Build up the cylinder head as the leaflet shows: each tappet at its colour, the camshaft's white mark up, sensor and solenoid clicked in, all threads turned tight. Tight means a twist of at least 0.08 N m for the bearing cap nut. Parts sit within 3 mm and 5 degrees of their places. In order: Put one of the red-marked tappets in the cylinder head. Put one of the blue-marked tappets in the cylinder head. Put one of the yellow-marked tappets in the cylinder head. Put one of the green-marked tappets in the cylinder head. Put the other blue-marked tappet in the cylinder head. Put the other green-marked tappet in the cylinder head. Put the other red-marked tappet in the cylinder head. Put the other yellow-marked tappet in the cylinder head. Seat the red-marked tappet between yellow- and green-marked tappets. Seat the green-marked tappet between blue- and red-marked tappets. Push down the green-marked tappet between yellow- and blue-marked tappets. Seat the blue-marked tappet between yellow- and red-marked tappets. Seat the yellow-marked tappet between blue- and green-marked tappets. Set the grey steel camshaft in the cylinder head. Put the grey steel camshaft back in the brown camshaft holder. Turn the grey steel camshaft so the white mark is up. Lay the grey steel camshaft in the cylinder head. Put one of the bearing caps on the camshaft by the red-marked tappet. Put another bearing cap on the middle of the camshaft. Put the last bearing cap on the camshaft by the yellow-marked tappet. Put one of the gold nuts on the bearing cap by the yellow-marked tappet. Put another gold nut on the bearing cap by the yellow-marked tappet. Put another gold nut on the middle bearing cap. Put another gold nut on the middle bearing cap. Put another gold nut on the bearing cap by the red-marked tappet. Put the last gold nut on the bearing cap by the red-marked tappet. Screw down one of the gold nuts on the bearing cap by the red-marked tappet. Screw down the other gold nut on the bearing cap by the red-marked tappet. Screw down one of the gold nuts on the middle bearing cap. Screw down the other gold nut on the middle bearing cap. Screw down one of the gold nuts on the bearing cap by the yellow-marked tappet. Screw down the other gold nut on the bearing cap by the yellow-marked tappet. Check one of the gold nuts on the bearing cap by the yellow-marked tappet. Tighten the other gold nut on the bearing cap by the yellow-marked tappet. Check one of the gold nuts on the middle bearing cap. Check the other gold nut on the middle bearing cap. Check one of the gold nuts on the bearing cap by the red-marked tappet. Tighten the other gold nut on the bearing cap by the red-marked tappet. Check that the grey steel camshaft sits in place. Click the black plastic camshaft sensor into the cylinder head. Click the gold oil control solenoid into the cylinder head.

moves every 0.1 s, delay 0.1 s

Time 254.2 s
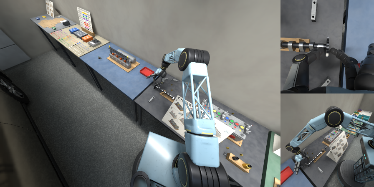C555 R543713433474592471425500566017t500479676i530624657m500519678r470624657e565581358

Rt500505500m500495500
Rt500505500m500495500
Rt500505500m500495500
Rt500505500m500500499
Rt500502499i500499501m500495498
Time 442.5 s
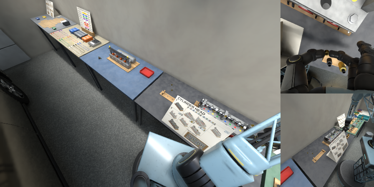C555 R677706278501600501594499466010t500481658i530599674m500514660r470606671e630534284

R502447527499482501500r500496502
R502453535499475501500r500496502
R503466539499468500500
R504480542499464500500r500496502
R504492542499462500500
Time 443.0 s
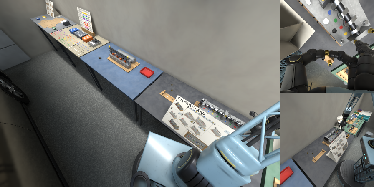C555 R678682295501600500600499510010t500481658i530595676m500514660r470600674e609520286

R504499540500462501500
R503504539500462501500r500498501
R504506539500462500500e509509509
R503507540501463500500e509510509
R502507541501465500500e510511508
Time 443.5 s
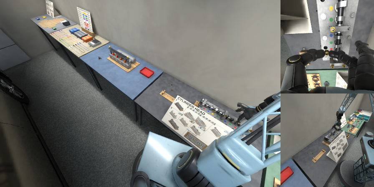C555 R680683317500600499568501573010t500481658i530595676m500514660r470597676e611523290

R503506539501468499500
R503507537501472499500
R502508533500479500500
R502510527500485500500
R501511518501491500500
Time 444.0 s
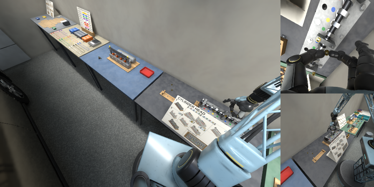C555 R681687336500600499523501597010t500481658i530595676m500514660r470597676e617529295

R500511509501496500500
R501506502
R500502500
hold
hold
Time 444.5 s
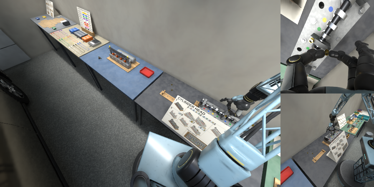C555 R681691340500600500517500599010t500481658i530595676m500514660r470597676e619533298

hold
hold
R500500500
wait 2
R500501500500506500500
R499503500500513500500
R499504500500516500500
R499503500500515500500
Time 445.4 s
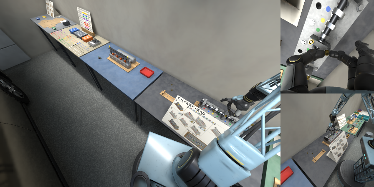C555 R681691340500600500526500597010t500481658i530595676m500514660r470597676e619533299

R499503499500509500500
R500503499
R500504500
R500504501
R500504500
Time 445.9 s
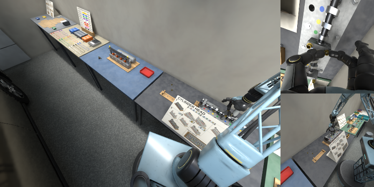C555 R681693340500600500540500592010t500481658i530595676m500514660r470597676e618534301

R499503500500502500500
R499502500500510500500
R499501499500518500500
R499501500500522500500
R499501500500523500500
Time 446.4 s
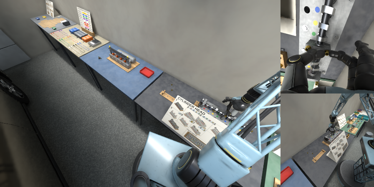C555 R681694340500600500552500585010t500482658i530595676m500514660r470597676e618535303

R499501500500524500500
R499501500500524500500
R499501500500523500500m500490494r500499500
R499501500500523500500
R499501500500523500500
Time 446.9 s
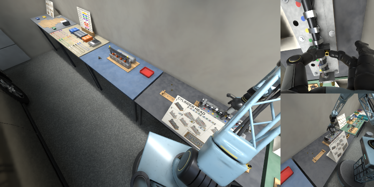C555 R681694340500600501584499555010t500482658i530595676m500514660r470596676e614536308

R499501500500521500500r500499500
R499501500500513501500
hold
R499501500499501500500
hold
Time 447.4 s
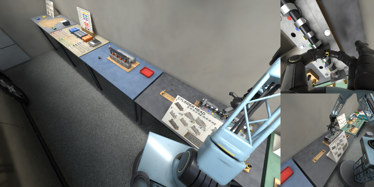C555 R681694340500600501596500529010t500482658i530595676m500514660r470595676e612537311

R499501500500500500500
hold
Rt500503499m500492496
Rt500501500m500497499
Rt500499500m500501500
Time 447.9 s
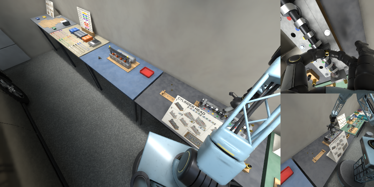C555 R681694340500600500596500528010t500481658i530595676m500515660r470595676e612537311

hold
Rt500499500m500501500
Rt500498500m500501500
Rt500496500m500503500
Rt500494500i500510495m500507500r500510495
Rt500496500i500517491m500506500r500519489
Ri500519489r500520488
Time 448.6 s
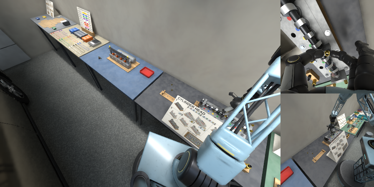C555 R681695340500600500596500528018t500477658i530597675m500519660r470597675e612537311

Ri500515489m500501500r500518488
Ri500511491r500512491
Ri500509492r500508494
Ri500507495
Ri500504497r500502498
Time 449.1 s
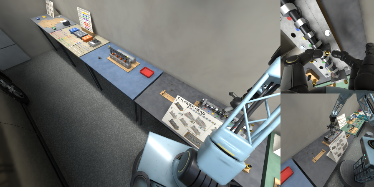C555 R681695340500600500596500528024t500475657i530620660m500523660r470622659e612537311

hold
hold
R499491501
R497482502t500499500m500501500
R491473507500499500500
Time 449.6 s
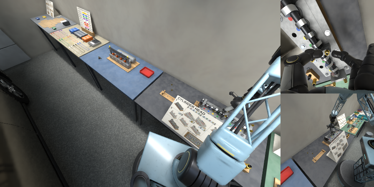C555 R681692341500600500596500528024t500475658i530624657m500523660r470624657e611536311

R483470515
R471475527500497500500
R461485536500495500500
R456497541499493500500e471498516
R454506543499493500500e474503520
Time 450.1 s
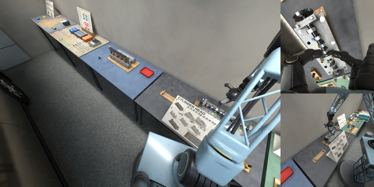C555 R667680353500600501594499534026t500474658i530624657m500523660r470624657e598529310

R454513543500492500500e478507520
R455516541500492501500
R455519541500492501500
R455520542500491500500
R455521541501491500500
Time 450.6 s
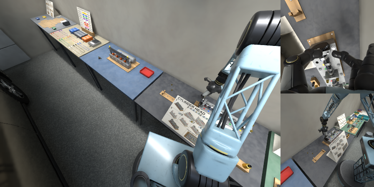C555 R642689376500600499588500548026t500474658i530624657m500523660r470624657e586533321

R456520541501491500500
R457521540501491500500
R455521541501491500500
R455521540500492500500
R456521540500493500500
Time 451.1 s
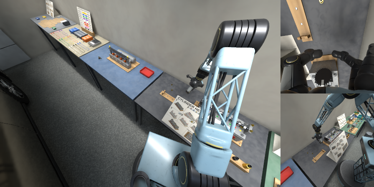C555 R618700398500600500579500562026t500474658i530624657m500523660r470624657e576542334

R457521540501493500500
R458521539501493500500
R463522534501495500500
R468523529501496500500
R477523521
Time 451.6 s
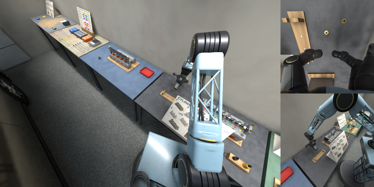C555 R596712418500600499571500570026t500474658i530624657m500523660r470624657e565556346

R485522514501499500500
R492519508
R496515504
R499508501
hold
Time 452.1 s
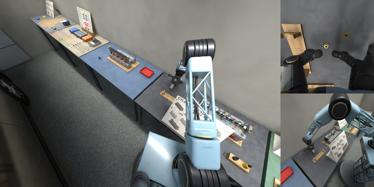C555 R589722424500600499570500572026t500474658i530624657m500523660r470624657e561566352

hold
hold
hold
hold
R499506499500498500500e498504502
R497512500500497500500e498508504
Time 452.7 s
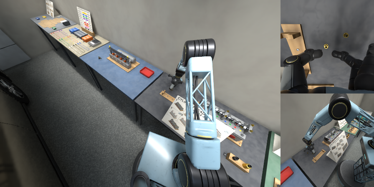C555 R589723424500600500570500572026t500474658i530624657m500523660r470624657e561566352

R497518500e500512506
R500519500e502513506
R501515499e502511505
R500510500e501507503
R499506501e501504502
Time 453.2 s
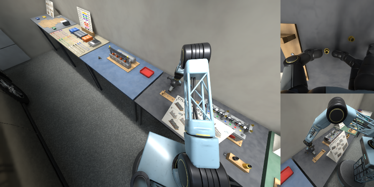C555 R589731424500600500568500573026t500474658i530624657m500523660r470624657e561572355

R500504500e501502501
Re500501501
R500501499
hold
Rt500502500m500498500
Rt500505500m500495500
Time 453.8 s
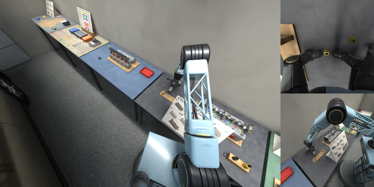C555 R589733424500600500568500573026t500474657i530624657m500523660r470624657e562574356

hold
Rt500504500m500495500
Rt500503500m500495500
Rm500495500
Rt500503500m500495500
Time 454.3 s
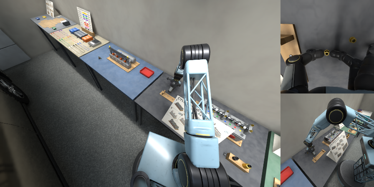C555 R589733424500600500568500573015t500479657i530624657m500517660r470624657e562574356

Rt500504500m500495500
Rt500499500m500499500
Rt500501499i500497502m500497498r500497503
Rt500503498i500493506m500494496r500493506
Rt500504498i500493506m500493496r500493506
Rt500505498i500492506m500492496r500492506
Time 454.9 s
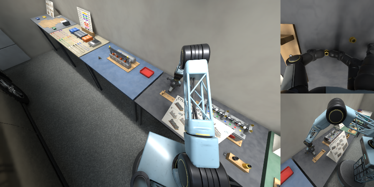C555 R589733424500600500568500573009t500481657i530621660m500513660r470622659e562574356

Ri500492506r500492506
Ri500492506r500492506
Rt500505498i500492506r500492506
hold
R499500499i500492505m500491496r500492505
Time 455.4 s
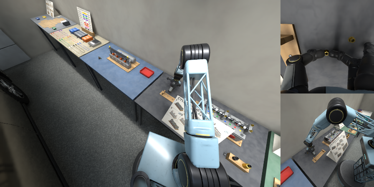C555 R589733424501600501568499573009t500481657i530615665m500513660r470615665e561573356

R500494498499499501500
R503485496i500492505r500492505
R509475492499498501500i500492505r500492505
R516468486499495501500i500492505r500492505
R525464478499491501500i500492504r500492505
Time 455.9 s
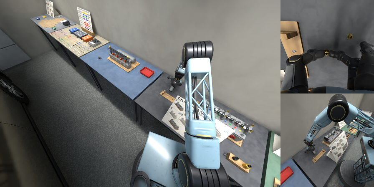C555 R590727422501600501566499575009t500481658i530606671m500513660r470606671e562568353

R533464470499488501500
R538466465499484500500i500496502
R540470463499480500500i500496502r500499500
R541472462499478500500
R543473461499477500500
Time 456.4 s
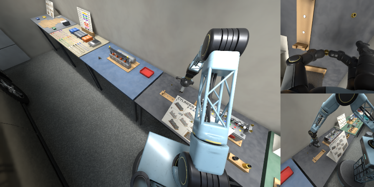C555 R607708407500600501545499590009t500481658i530597676m500513660r470598676e576549340

R542473461499476500500r500498501
R541474462499476500500
R541474463499478500500
R540475463499480500500
R537479465499483500500
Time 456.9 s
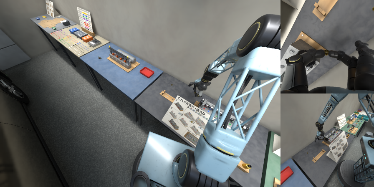C555 R630694386500600501502499600009t500481658i530595676m500513660r470596676e594535321

R533484470499486500500
R527494475499490500500
R521503481500494500500
R513510488500497500500
R507511495
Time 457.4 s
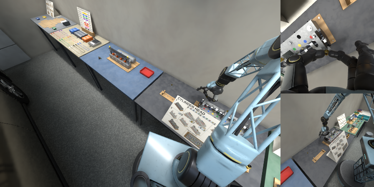C555 R646688371500600500478500598009t500481658i530595676m500513660r470596676e604530308

R501508499
R500502500
hold
hold
hold
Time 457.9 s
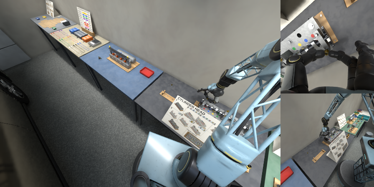C555 R648691370500600500477500597009t500481658i530595676m500513660r470596676e606532309

hold
hold
R500502500500506500500
R499503500500513500500e493502507
R499503500500516500500
R499503500500515500500
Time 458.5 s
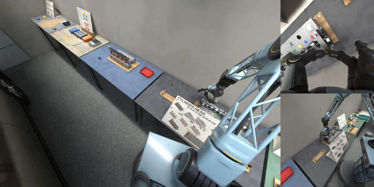C555 R648692370500600500486500599009t500481658i530595676m500513660r470596676e605532310

R499503499500509500500
R500504499
R500504500
R500504500
R500504500
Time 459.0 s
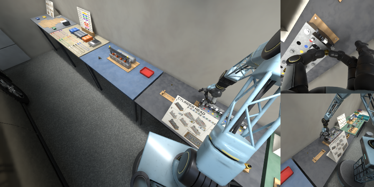C555 R648693370500600500501500600009t500481658i530595676m500513660r470596676e603533312

R500503500500502500500
R500502500500510500500
R500501500500519500500
R500501500500523500500
R500501500500523500500
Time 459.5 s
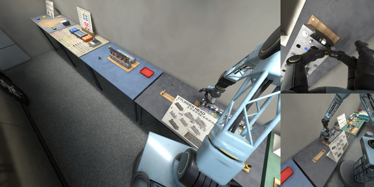C555 R648695370500600500515500599009t500481658i530595676m500513660r470596676e602534314

R499501500500523500500
R499501500500524500500
R499501500500524500500
R500501500500524500500
R499501500500523500500
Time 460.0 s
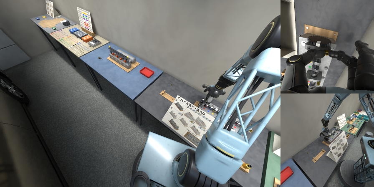C555 R648695370500600500556500583009t500481657i530595676m500513660r470596676e597534318

R499501500500522500500
R499501501500514500500
hold
hold
Rt500504498m500493496
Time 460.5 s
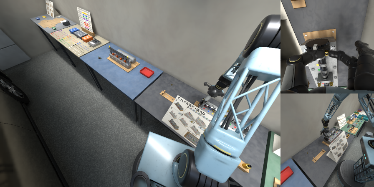C555 R648695370500600500578500562009t500481657i530595676m500513660r470596676e594535321

Rt500501500m500498499
Rt500499500m500501500
hold
Rt500499500m500501500
R500500500t500499500m500501500
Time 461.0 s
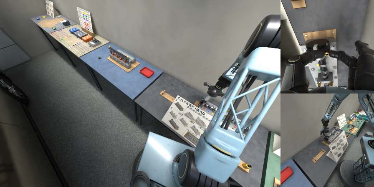C555 R648695370500600500578500562011t500480658i530595676m500514660r470596676e594535320

Rt500496500m500503500
Rt500492500i500510495m500508500r500510495
Ri500517491r500517490
Rt500496500i500520487r500516490
Rt500500501i500518487r500515490
Rt500502500i500513490r500513490
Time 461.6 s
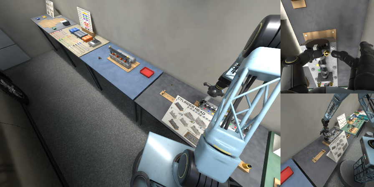C555 R648695370500600500578500562026t500473658i530610668m500522660r470610668e594535321

Ri500509493r500510492
hold
Rr500505496
Ri500501499
hold
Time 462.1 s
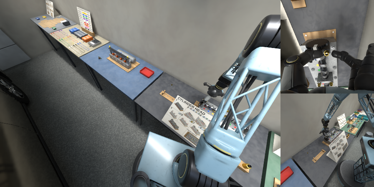C555 R648695370500600500578500562025t500475658i530624658m500523660r470623658e594535321

R500499500
R499493501
R497485503500501500500t500499500
R491479510500502500500
R485479520500504500500
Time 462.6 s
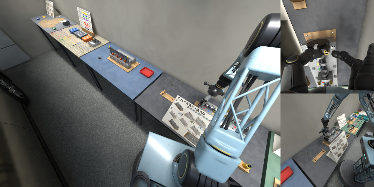C555 R647692370500600500579500562025t500475658i530624657m500523660r470625657e592534319

R476490532500507501500
R469502542500510501500m500501500
R466512545500512500500e473519529
R466517545500514500500
R466521544500515500500
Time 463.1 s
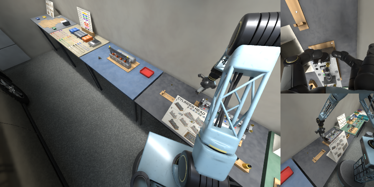C555 R634689388500600500587500549026t500474658i530625657m500523660r470625657e581536327

R467524544500515500500
R467525544501515500500
R467524543501515500500
R467524543501515500500
R467524543501515500500
